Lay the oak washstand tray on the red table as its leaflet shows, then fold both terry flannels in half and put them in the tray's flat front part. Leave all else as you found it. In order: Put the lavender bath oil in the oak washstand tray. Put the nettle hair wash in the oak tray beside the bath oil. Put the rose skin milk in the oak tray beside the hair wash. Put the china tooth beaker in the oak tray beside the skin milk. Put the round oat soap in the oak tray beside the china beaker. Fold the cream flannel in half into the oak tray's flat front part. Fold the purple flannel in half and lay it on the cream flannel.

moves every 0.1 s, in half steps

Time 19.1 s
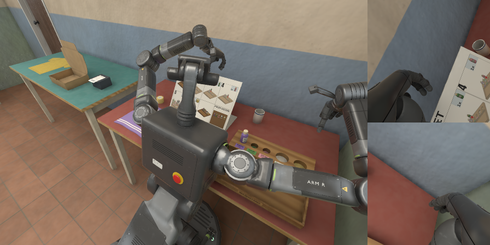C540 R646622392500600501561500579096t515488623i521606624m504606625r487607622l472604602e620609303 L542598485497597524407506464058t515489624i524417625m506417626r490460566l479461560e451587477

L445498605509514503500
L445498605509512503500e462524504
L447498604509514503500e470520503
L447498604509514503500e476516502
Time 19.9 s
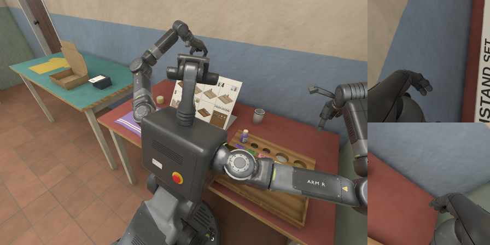C540 R646622392500600500561500579096t515488623i521606624m504606625r487607622l472604602e620609303 L520598529499594535401505484058t515489624i524417625m506417626r490460566l479461560e441596479

L448504600515524506500
L449512596515526506500
L450530591513522504500
L452544591511514502500
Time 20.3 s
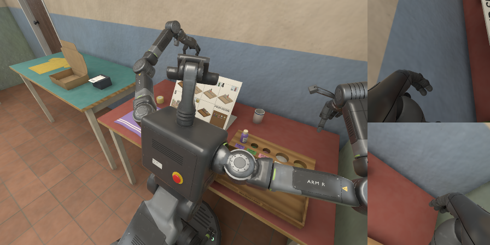C540 R646622392500600501561500579096t515488623i521606624m504606625r487607622l472604602e620609303 L510601549502590543400503500058t515489624i524417625m506417626r490460566l479461560e445597481

L459566580507508503500
L467584566504506501500e513528508
L474600549504504501500e493540509
L479608534504504501500
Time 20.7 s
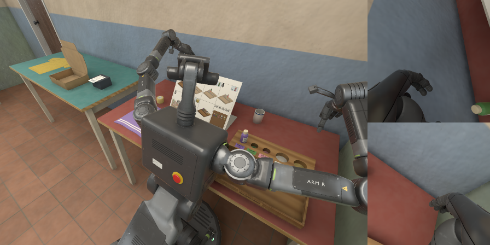C540 R646622392500600500561500579096t515488623i521606624m504606625r487607622l472604602e620609303 L503618564503589545400501505058t515489624i524417625m506417626r490460566l479461560e448603482

L489610516504506501500
L495606505
L498590498502504500500
L499568496502504500500
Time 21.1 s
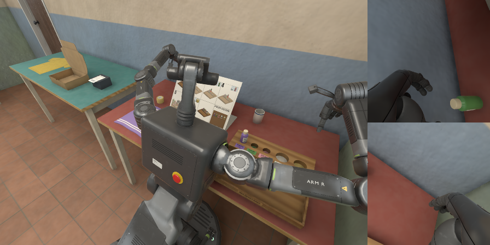C540 R646622392500600500561500579096t515488623i521606624m504606625r487607622l472604602e620609303 L502639567504588547400500508058t515489624i524417625m506417626r490460566l479461560e442615483

L499542496
L500516498
hold
hold
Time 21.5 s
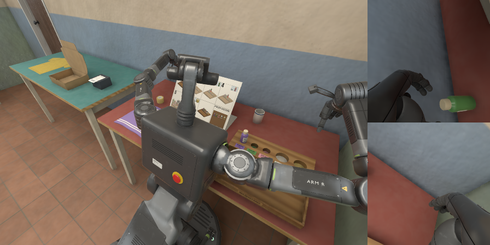C540 R646622392500600501561500579096t515488623i521606624m504606625r487607622l472604602e620609303 L502645566505588548400500509058t515489624i524417625m506417626r490460566l479461560e440618483

hold
hold
L498516498t500495500i500504500m500504500
L498536500t500493500i500505500m500505500
L498556500i500505500m500505500e491518497
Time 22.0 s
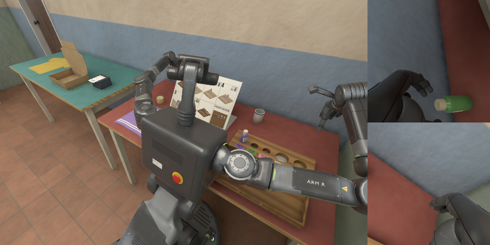C540 R646622392500600500561500579096t515488623i521606624m504606625r487607622l472604602e620609303 L502650567505588547400500509049t515484625i524421625m506420626r490460566l479461560e440620483

L498558500t500496500i500505500m500506500
L498550498t500496500i500505500m500506500
L499536496i500505500m500506500
L499518496t500496500i500505500m500506500
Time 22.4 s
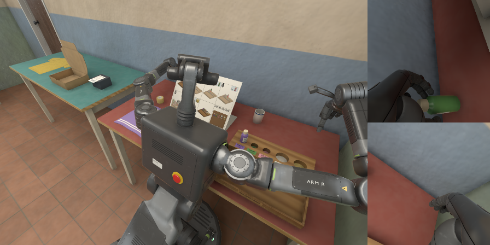C540 R646622392500600500561500579096t515488623i521606624m504606625r487607622l472604602e620609303 L502660567505588547400500509038t515480625i524426625m506427626r490460566l479461560e438623483

Lt500496500i500504500m500506500
Lt500496500i500504500m500506500
Lt500495500i500504500m500506500
Lt500495499i500504500m500506499
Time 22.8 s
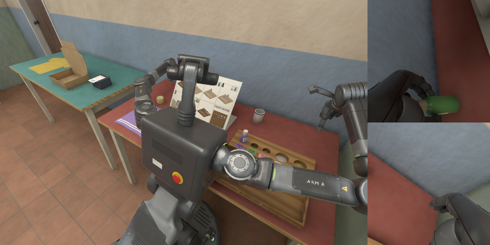C540 R646622392500600500561500579096t515488623i521606624m504606625r487607622l472604602e620609303 L502660567505588548400500509030t515477625i524431625m506434626r490460566l479461560e438624482

Lt500500499i500505500m500501499
Lt500492498i500502499m500504498
Lt501484496i499505498m500507497r500500497l500500498
Lt502477494i499507498m500510496l501500497
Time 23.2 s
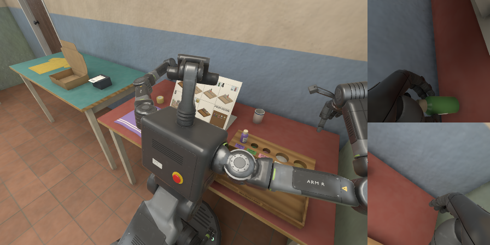C540 R646622392500600500561500579096t515488623i521606624m504606625r487607622l472604602e620609303 L502660567505588547400500509027t515475624i524432625m506434625r490460564l479461558e438624482

Li499508498r500500497
Lt502481495i499509498r500500497l501499497
Lr500500497
Ll500500498
L500486498r500500497l500500498
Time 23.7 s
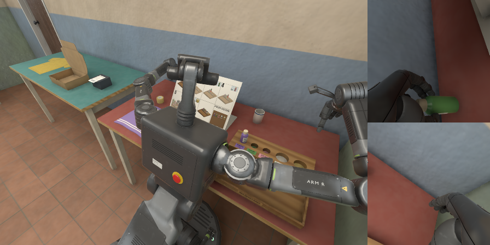C540 R646622392500600500561500579096t515488623i521606624m504606625r487607622l472604602e620609303 L502660567505588547400500509026t515474624i524432625m506435625r490460560l479460555e438624482

L500464498
L498436498r500499497l500499498
L497410494
L494394489
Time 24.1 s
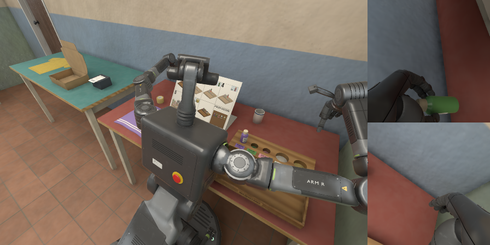C540 R646622392500600500561500579096t515488623i521606624m504606625r487607622l472604602e620609303 L502649566505588547400501509026t515474624i524432625m506435625r490459557l479460552e439619483

L491386481r499499499l500499499
L488392478500494502500e495450495
L488402476500484500500
L486412476500474500500r500498499l500499499
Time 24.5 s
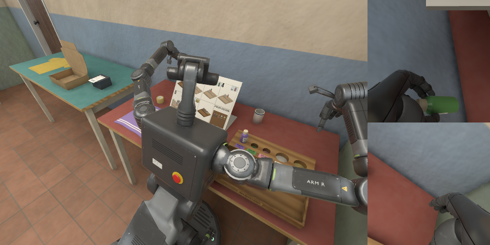C540 R646622392500600500561500579096t515488623i521606624m504606625r487607622l472604602e620609303 L500628563502588548400500504026t515474624i524432625m506435625r490459556l478459552e437610482

L486414474500466500500
L485410470500464500500
L484400464500464500500
L485394456500464500500e496452487
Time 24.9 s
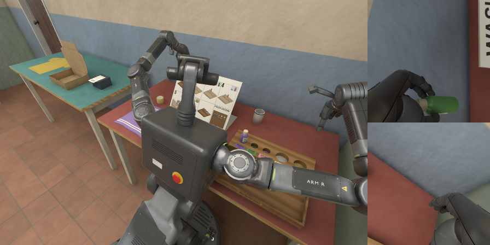C540 R646622392500600500561500579096t515488623i521606624m504606625r487607622l472604602e620609303 L496610557491588547402500480026t515474624i524432625m506435625r490457556l478458551e434603480

L487394445500464500500e497446484
L493404436500464500500
L502420427500468500500
L512430415500480500500
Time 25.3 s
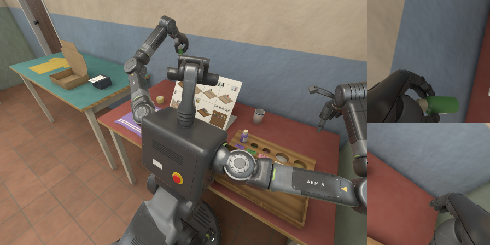C540 R646622392500600501561500579096t515488623i521606624m504606625r487607622l472604602e620609303 L494591545480588543410500457026t515474624i524432625m506435625r490457556l478458551e434593477

L518446404500500500500
L523464395500512500500
L530480391500516500500
L538496390498516500500e491492493
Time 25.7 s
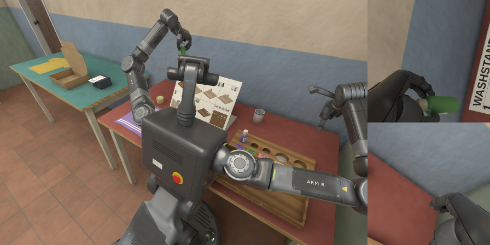C540 R646622392500600501561500579096t515488623i521606624m504606625r487607622l472604602e620609303 L499583524481587545408501460026t515474624i524432625m506435625r490457556l478458551e432591475

L543504391498516500500
L547510393498516500500
L551514394498516500500
L556516399498516500500
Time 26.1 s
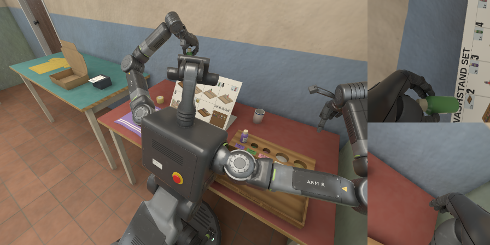C540 R646622392500600500561500579096t515488623i521606624m504606625r487607622l472604602e620609303 L509585502486587546404500471026t515474624i524432625m506435625r490457556l478458551e432589475

L559518403498514500500e529482501
L563522406498512500500e535478500
L568522408500510498500
L570526411500508498500
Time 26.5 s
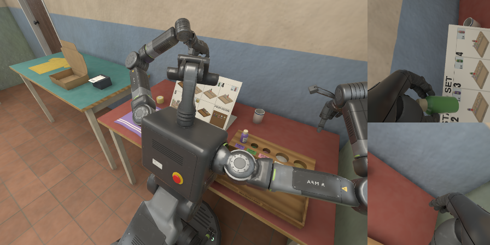C540 R646622392500600500561500579096t515488623i521606624m504606625r487607622l472604602e620609303 L523589483490588547402500479026t515474624i524432625m506435625r490457556l478458551e440585475

L571528415500508500500
L575530416498508500500
L576530420498508500500e574478496
L576530422500508498500e577476489
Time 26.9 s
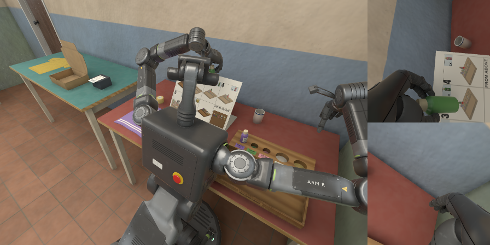C540 R646622392500600500561500579096t515488623i521606624m504606625r487607622l472604602e620609303 L538596466492588547401500484026t515474624i524432625m506435625r490457556l478458551e454581475

L576532420500508498500e579476485
L574532419500508500500
L574534419500510500500
L572534419500508498500
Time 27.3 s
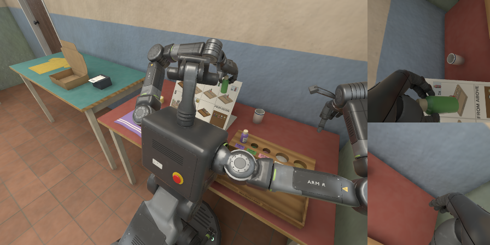C540 R646622392500600501561500579096t515488623i521606624m504606625r487607622l472604602e620609303 L555603450495588548400499490026t515474624i524432625m506435625r490457556l478458551e471577471

L567534418500506498500
L565532416500506498500e584488459
L565534414500506500500
L562536412500504500500
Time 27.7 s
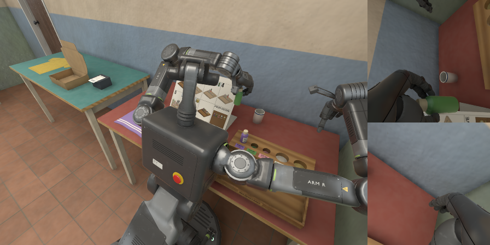C540 R646622392500600500561500579096t515488623i521606624m504606625r487607622l472604602e620609303 L569610433497588548400500494026t515474624i524432625m506435625r490457556l478458551e489575463

L558538409500504498500
L556542410500506498500e577500440
L552546412500508498500t502481495i498510497m500509497e563486431
L548558421e560494433
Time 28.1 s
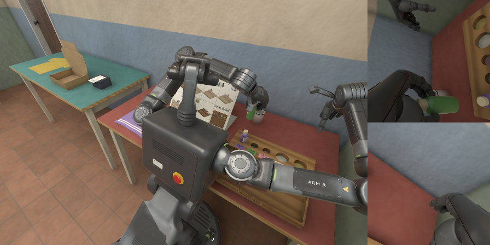C540 R646622392500600501561500579096t515488623i521606624m504606625r487607622l472604602e620609303 L582619414499588548400500498026t515474624i524432625m506435625r490457556l478458551e505574451

L541574430e561514443
L532586446500502500500e560536460
L518592464e551550479
L509588480
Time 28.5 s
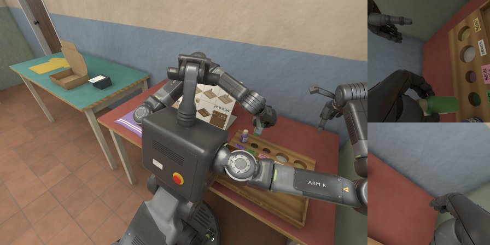C540 R646622392500600501561500579096t515488623i521606624m504606625r487607622l472604602e620609303 L589636403499588548400499499026t515475624i523432625m506435625r490457556l478458551e517579442

L501570492e529548501
L498544498e517536505
L496520499e511522502
hold
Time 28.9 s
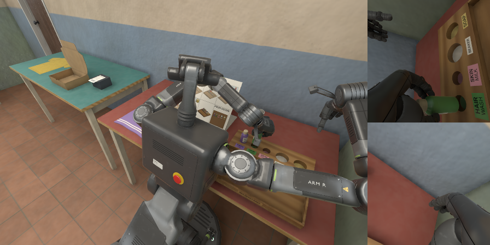C540 R646622392500600500561500579096t515488623i521606624m504606625r487607622l472604602e620609303 L590647402499588548400500499026t515475624i523432625m506435625r490457556l478458551e521587443

hold
hold
L496508501496500499500
L496518503491500497500e505532517
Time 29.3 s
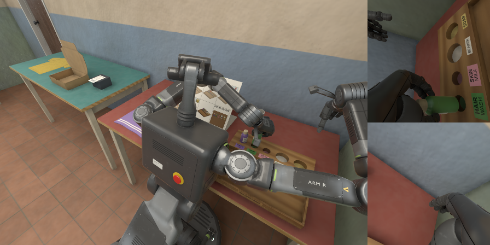C540 R646622392500600501561500579096t515488623i521606624m504606625r487607622l472604602e620609303 L589648402500588548400500499026t515475624i523432625m506435625r490457556l478458551e521587443

L496522503493500497500e507542517
L498518500e508534511
L498516498e507528507
L498518498e509530505
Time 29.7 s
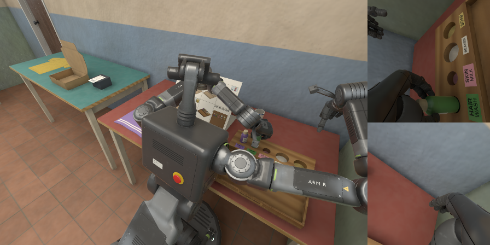C540 R646622392500600501561500579096t515488623i521606624m504606625r487607622l472604602e620609303 L589652402501589545400501499026t515475624i523432625m506435625r490457556l478458551e522594446

L498520498e509532505
L498514500e509530503
L496512499e507528503
L496508499e506524501
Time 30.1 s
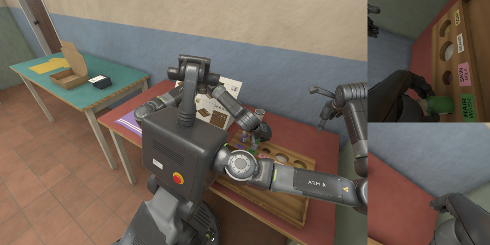C540 R646622392500600501561500579096t515488623i521606624m504606625r487607622l472604602e620609303 L589656402501589545400501499026t515475624i523432625m506435625r490457556l478458551e523600447

L498502500e504514499
hold
hold
hold
Lt501486497i499507498m499507498
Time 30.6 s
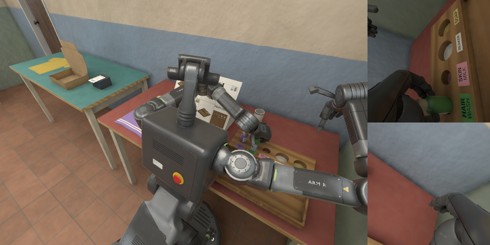C540 R646622392500600501561500579096t515488623i521606624m504606625r487607622l472604602e620609303 L590657402501589545400501499026t515475624i523432625m506435625r490457556l478458551e523602448

Lt500495499i500502499m500502499
Lt500501500i500499500m500499500
Lt500501500i500499500
Lt500501500i500498500m500498500
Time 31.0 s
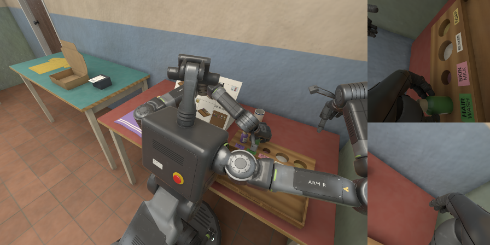C540 R646622392500600501561500579096t515488623i521606624m504606625r487607622l472604602e620609303 L590657402501589545400501499030t515477624i524431625m506433626r490457556l478458551e523602448

Lt500502500i500498500m500498500
Lt500505500i500494500m500493500r500501501l500501501
Lt500507500i500493501m500491500r500501502
Lt500505500i500496501r500502506l501502505
